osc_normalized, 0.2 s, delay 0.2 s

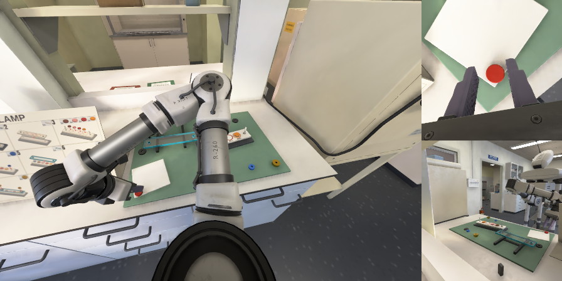R 462 276 63, 43 -12 -89, -27 -96 -1, 34. Base. Head 3 46. Camera 251 4 518, 70 3 -71, 5 -100 0

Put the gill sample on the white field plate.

[0.001, 0.000, -0.092, 0.000, 0.000, 0.000, 0.38, 0.000, 0.000, 0.000, 0.000, 0.000]
